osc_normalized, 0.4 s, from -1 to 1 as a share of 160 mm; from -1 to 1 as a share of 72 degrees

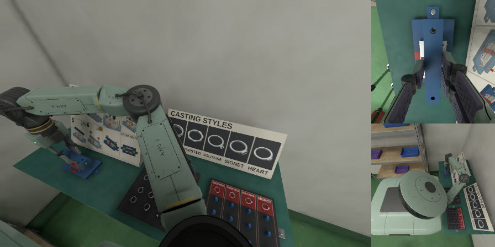R 365 580 891, 0 0 -100, 100 0 0, 26. Base. Head 20 42. Camera 235 29 1335, 70 25 -67, 34 -94 0

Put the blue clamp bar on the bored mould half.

[0.003, -0.005, -0.051, 0.000, 0.000, 0.000, 0.99, 0.000, 0.000, 0.000, 0.000, 0.000]
